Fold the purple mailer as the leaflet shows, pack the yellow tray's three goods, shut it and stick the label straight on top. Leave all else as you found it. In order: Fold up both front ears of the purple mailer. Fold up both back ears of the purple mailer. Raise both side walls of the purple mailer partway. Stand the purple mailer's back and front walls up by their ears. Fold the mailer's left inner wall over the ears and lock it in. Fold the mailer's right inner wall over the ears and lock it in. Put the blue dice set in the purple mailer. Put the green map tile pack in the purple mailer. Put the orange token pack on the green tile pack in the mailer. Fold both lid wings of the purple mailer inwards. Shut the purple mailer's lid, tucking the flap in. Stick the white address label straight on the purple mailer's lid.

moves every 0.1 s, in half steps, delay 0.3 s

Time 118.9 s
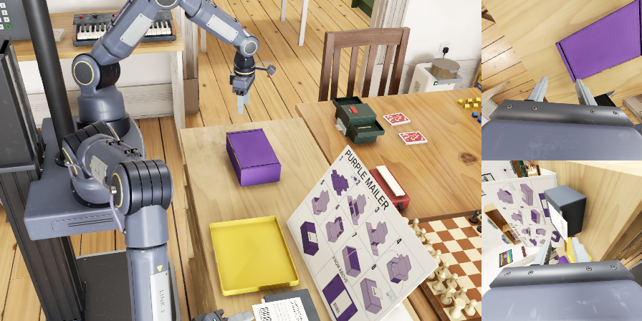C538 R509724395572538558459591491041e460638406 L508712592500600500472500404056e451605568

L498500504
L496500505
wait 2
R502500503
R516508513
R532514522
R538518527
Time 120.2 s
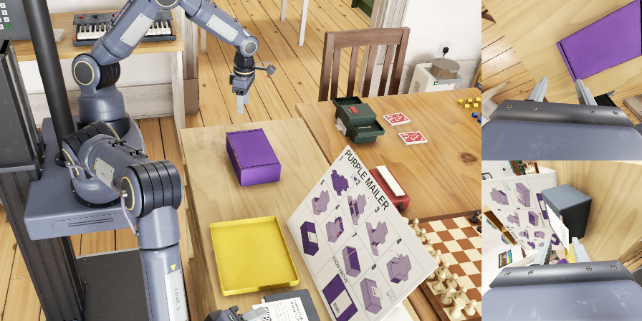C538 R517728401572538559459591491041e464640408 L508712593500600500472500404056e451605569

hold
hold
hold
hold
R498490501
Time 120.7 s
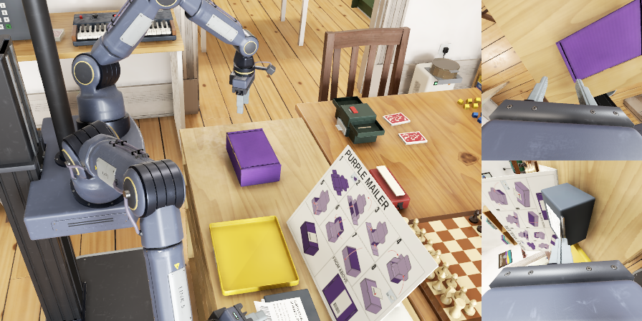C538 R518728402572538559459591491000e464640408 L507712593500600500472500404056e451605569

R498476501
R498456501
R499442506 L498498501500498500500
R495424525 L503500498500494500500
R492416552 L507502493500492500497
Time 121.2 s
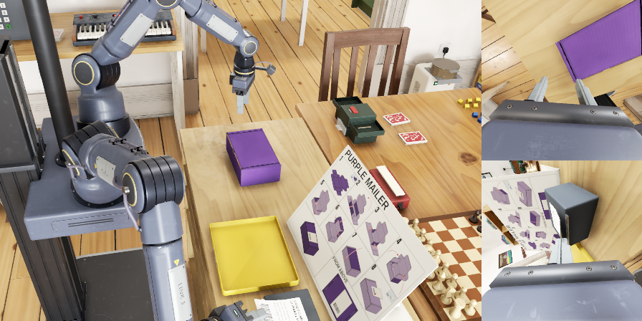C538 R518725402572538559459591491000e464638409 L508712593500600500472500404056e451605569

R497440583500498500500 L507504493500490500500
R506466610 L509502492500488500500
R514486622500498500500 L512502492500488500500
R515494623500498500500 L510502490499490498496
R516498621 L510502490499490498500
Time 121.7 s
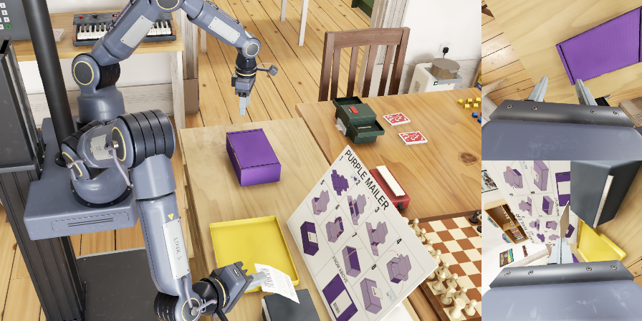C538 R518708416571538559459591491000e460620418 L509713591500600500479500402056e452606567

R516500621500498500500 L510502490500488500500
R516500625500496500500 L509502492500488500500
R516498621 L509502492500488500497
R513498625500498500500 L510502490500488500500
R512500623 L510502493500488500500
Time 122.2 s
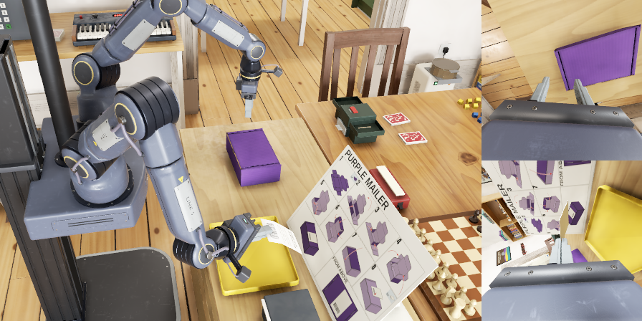C538 R523707450570538560459591490000e461611428 L513714588500600500489500401049e454608565

R509502622500498500500 L510502493500488500500
R502500623 L509502492499490498497
R494502621 L509502492499490498500
R487502621 L510502490500488500500
R480504619 L510502490500488500500
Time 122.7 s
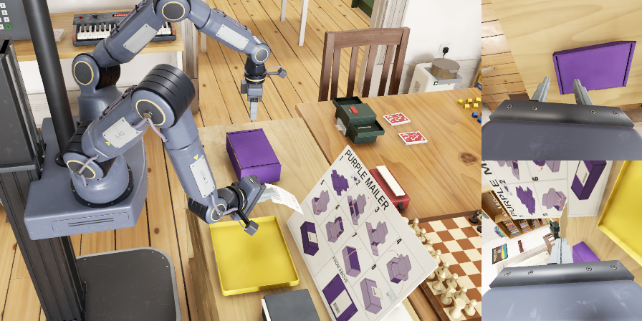C538 R527708484569538561459591490000e467610437 L516715586500600500501500400043e457611562

R474504620e544512581 L509502492500488500496
R470504621e541514594 L509502492500488500500
R468506619e534516598 L510504490500488500500
R467506618500500500500e526518601 L510502490500490500500
R469504614e516516601 L510500490500490500497
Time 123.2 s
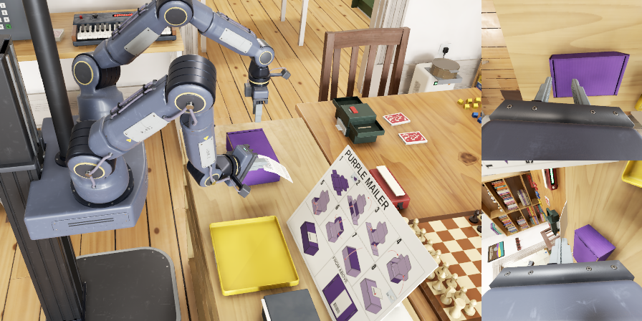C538 R522709518569538561459591490000e478613453 L519716583500600500512500401039e458613560

R470504604 L509502492499490498500
R475504583 L505502494499492498500
R481502567 L505500494500494500500
R484502550 L504500495500494500500
R493500525
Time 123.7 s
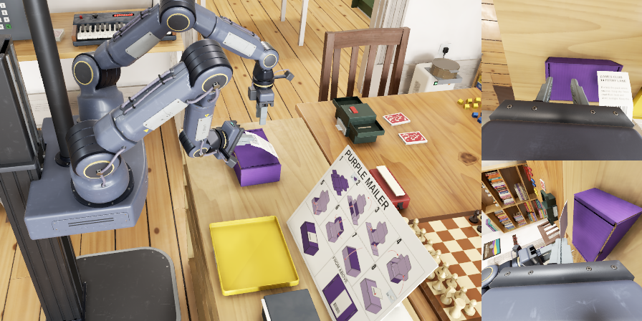C538 R513711549569538561459591489000e484617480 L523717581500600500522500402036e460616557

R496500508
hold
hold
hold
hold
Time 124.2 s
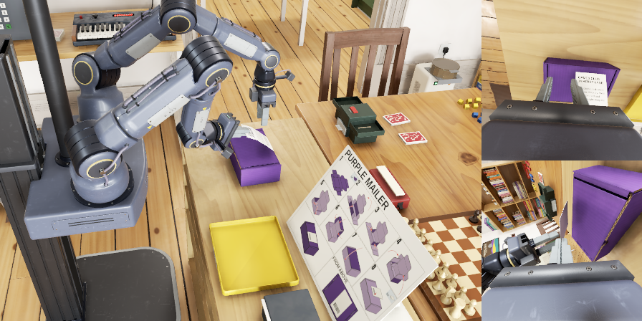C538 R511712558569538561459591490000e483619490 L524717580500600500525500403036e461617557

R500498500 L499498498
R502498499
hold
L497498499
R497498499
hold
R497504499 L500500490e503508486
R500512500 L505504472e504512478
R502522499 L508510455
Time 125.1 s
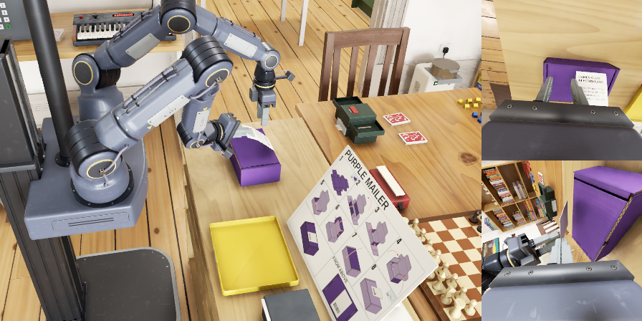C538 R511712557569538561459591490000e483619490 L524717580500600500525500403036e461617557

R499528498 L511514446
R494528499 L511520442
R488528496 L507524447
R485530496 L502528457
R485530496 L498532472
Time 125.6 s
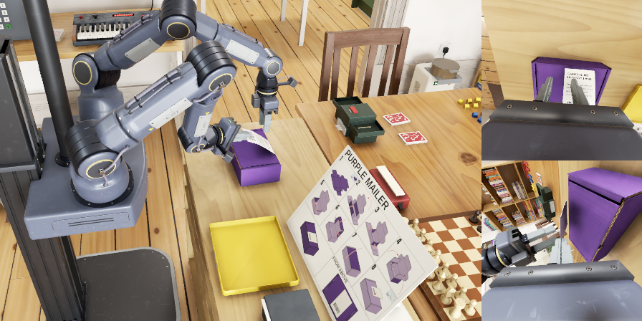C538 R512716557569538561459591490000e486623491 L526719571500600500525500403036e461619551

R486530497e509530520 L495534486
R490528500 L495534496
R493522500 L494532499
R497510499 L497528499
R499502498500500500516 L497518499
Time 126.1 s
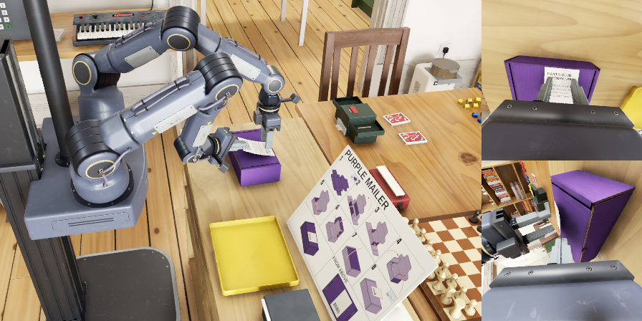C538 R509725556569538561459591490000e489632495 L527728561500600500525500403036e463624546

L498510501
hold
hold
hold
hold
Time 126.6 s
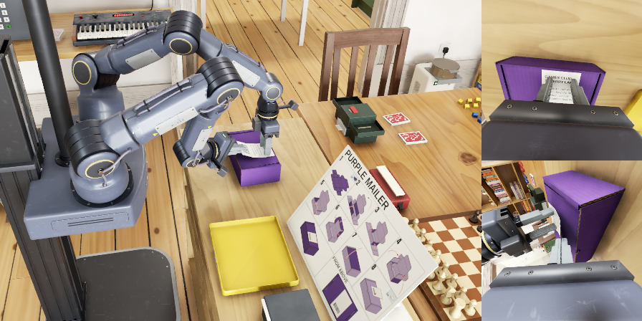C538 R508728556569538562459591490000e491635497 L526733561501600500525500403036e465627546

R498498501
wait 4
L497510499
R498498501
hold
hold
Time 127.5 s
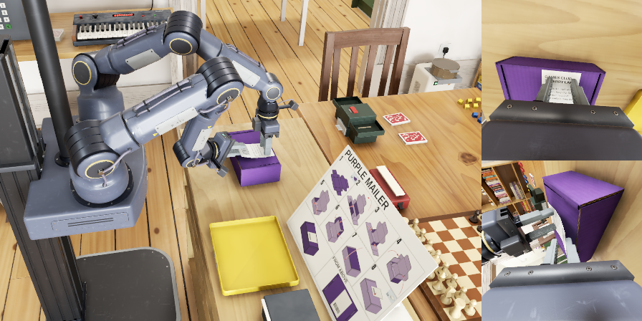C538 R508728556569538561459591490016e491635497 L526733561501600500525500403036e465627546

hold
R489494491
R478486479499500498505
R473480461
R476480441501500502512 L497508499
R491482421503496508500 L494498499
R508484409503490515509e495456394 L489488498
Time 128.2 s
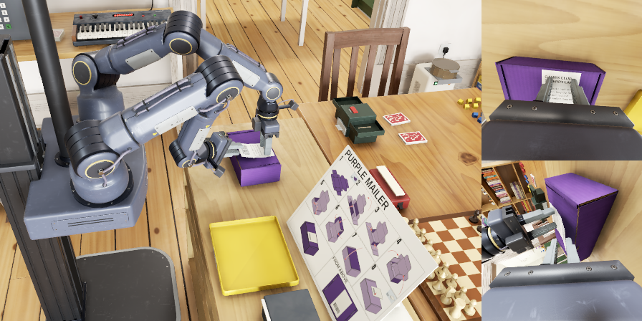C538 R505726553569538561459591489017e490634496 L526733561501600500525500403036e465627546

R519488409505486518500e483450378 L467484491
R525490407506484523508e470452365 L448488488
R528492407506482523500e459460370 L457504491
R529492409505482521505 L479516498
R522496426503486518500 L493516500
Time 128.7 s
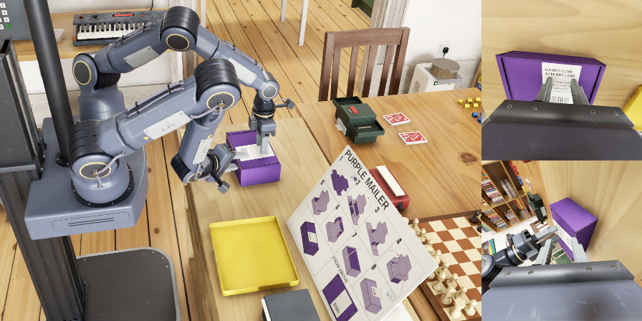C538 R506722530559544568450586489044e489624474 L522731560500600500525500403036e463624545

R515496448501490512500 L497508499
R505498475500494507500 L496496501
L489486498e490492490
L467482494
R498498504 L449490489
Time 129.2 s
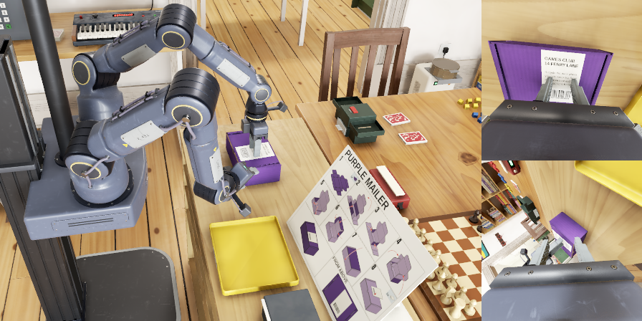C538 R513721510543550575438577484050e479617447 L518733559500600500525500403036e461622544

L459506490
R498498501 L481518496
L491518501
L497510502
hold
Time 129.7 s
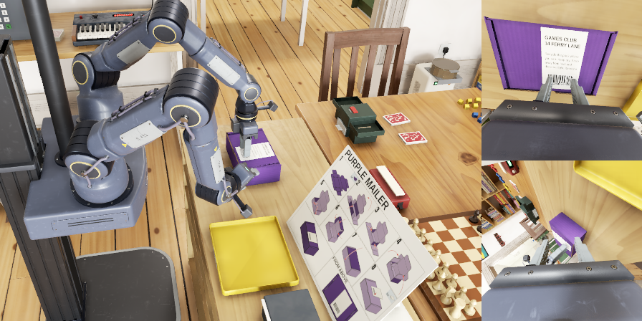C538 R513721510542550576437576484050e478616446 L509732556500600500525500403036e456617541

hold
L495480503
L492454513500500500503
L480442541502500496500
R497498502 L466448570503500493506
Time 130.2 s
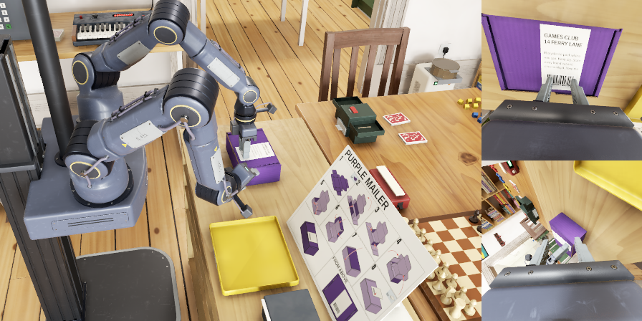C538 R513721510542550576437576484050e478616446 L509733557500600500525500403036e457618541

L460462586502500492500
L457470593500500490503e472460554
L455474597502500489500e471462557
L456474594503500491503
L457474593503500491500
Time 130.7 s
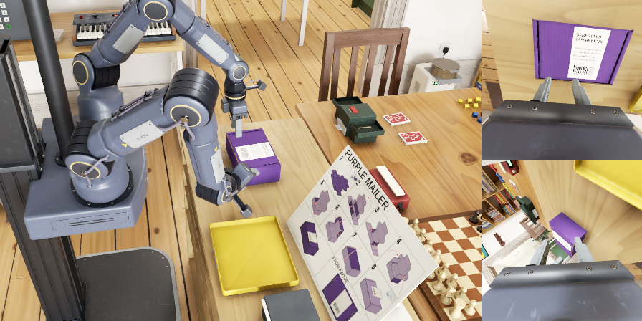C538 R513721510542550576437576484050e478616446 L501720573506600501525500403045e449606550

L458476590503500491500
L464480574503500493500
L475486552502500496500
L486492529
L494496509502500499503
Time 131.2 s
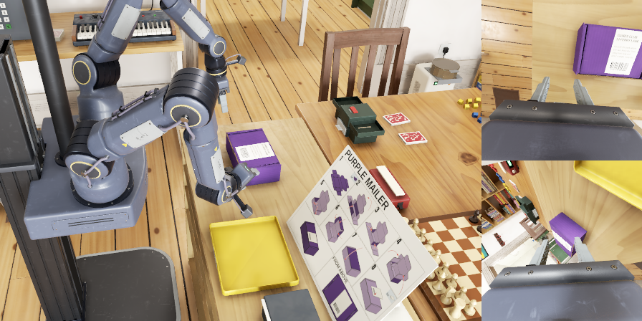C538 R513721510542550576438576484050e478616446 L490714598516599503525499403048e439596567

hold
hold
hold
L500500500500500500503
hold
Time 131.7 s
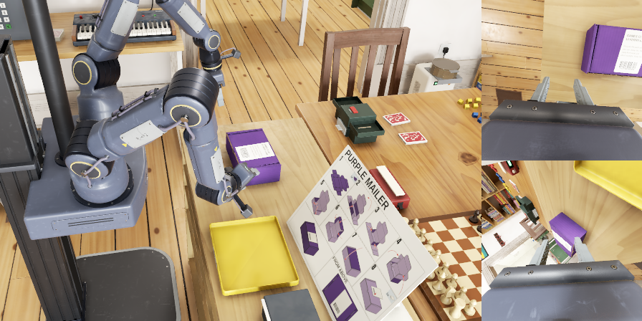C538 R513721510542550576437576484050e478616446 L487712603517598504525500403048e436594572

hold
L497498499
hold
hold
hold
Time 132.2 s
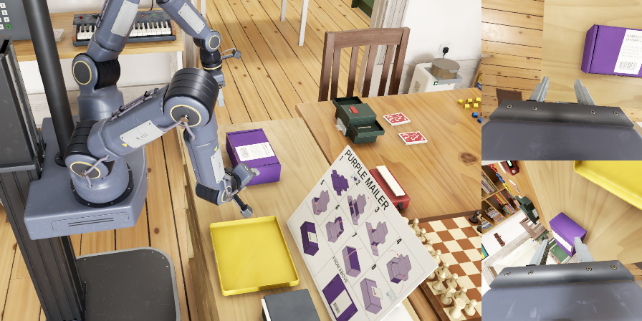C538 R513721510542550576437576484050e478616446 L488712603517598505525500403051e436594572

hold
hold
hold
hold
hold
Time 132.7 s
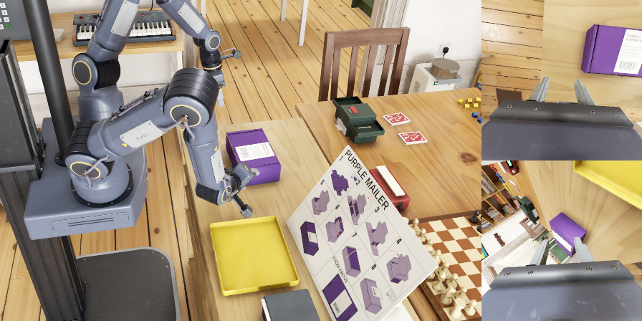C538 R513721510542550576437576484050e478616446 L487712603517598505525500403051e436594572

done
